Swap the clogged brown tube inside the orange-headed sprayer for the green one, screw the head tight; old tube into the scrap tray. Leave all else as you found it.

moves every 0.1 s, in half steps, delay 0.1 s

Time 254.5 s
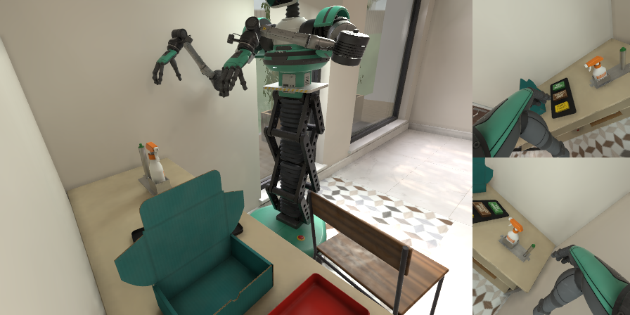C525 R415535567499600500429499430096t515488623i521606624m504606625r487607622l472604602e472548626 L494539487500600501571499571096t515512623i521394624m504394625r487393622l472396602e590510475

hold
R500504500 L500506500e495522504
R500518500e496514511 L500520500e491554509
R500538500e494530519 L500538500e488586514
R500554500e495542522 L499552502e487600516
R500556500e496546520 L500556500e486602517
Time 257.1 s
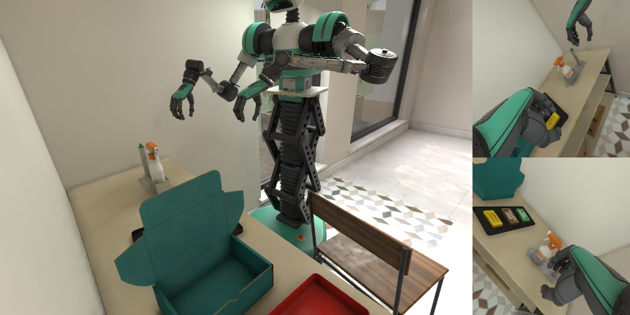C525 R439570522500600501439501421040t515520624i521574625m504576625r488577622l472579609e482561611 L505563476492600499599508511030t515477624i521432626m504431625r488431622l472429609e616527477

R533538439 Lt500496499i500502499m500502499
R524528456497496501500 Lt500502501i500497500m500499500
R512514477499498502500 Li500498501
R505506491
hold
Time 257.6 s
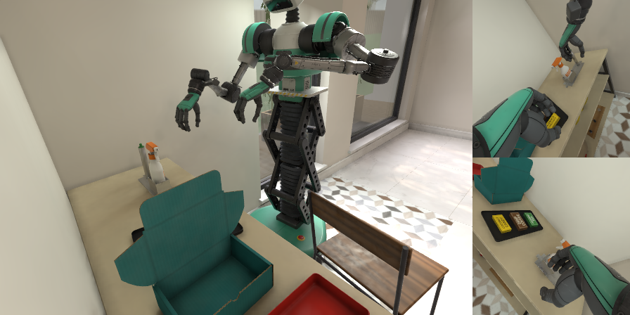C525 R446577510500600500442500419041t515519624i521575625m504575625r488576622l472578609e486562604 L505563476491600500599509510028t515475624i521432625m504432625r488431622l472429609e618527477

hold
hold
B502500499
B507501497
B514501495
B521502493
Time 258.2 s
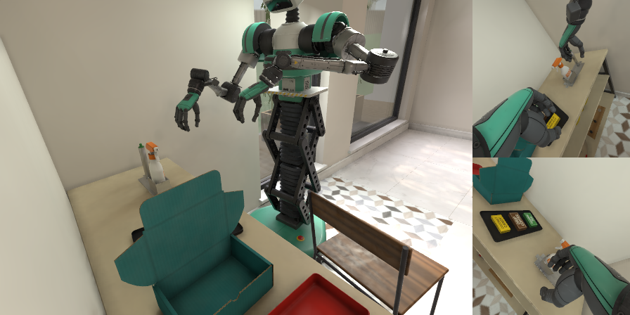C525 R445577510500600500441500419041t515519624i521575625m504575625r488576622l472578609e485562603 L504563476491600499599509509029t515475624i521431626m504432625r488431622l472429609e617527476

B528502491
B533503488
B537503487
L498500499 B540504486
B542504486
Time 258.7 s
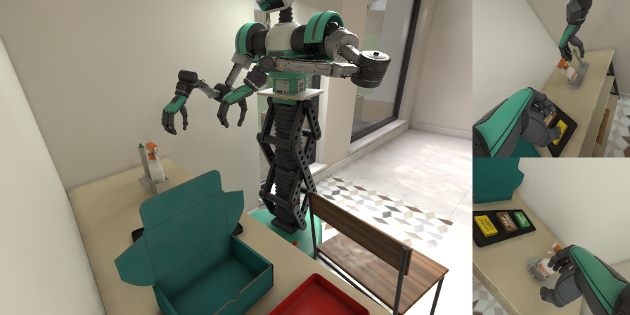C525 R431577502500600500438500421041t515519624i521575625m504575625r488576622l472578609e477562595 L489563466491600500599509506029t515475624i521431626m504432625r488431622l472429609e604527464

B542504485
B541503485
B539503486
R501498503 B536503487
B532503489
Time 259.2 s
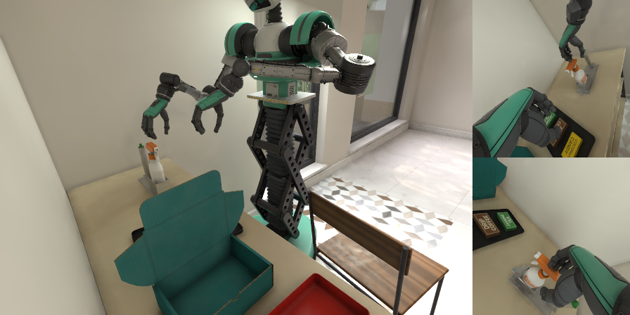C525 R413577493500600500434500425041t515519624i521575625m504575625r488576622l472578609e464562584 L469563454491600501600509500029t515475624i521431626m504432625r488431622l472429609e584527446

B527502491
B520502493
B513501495
B507501497
hold
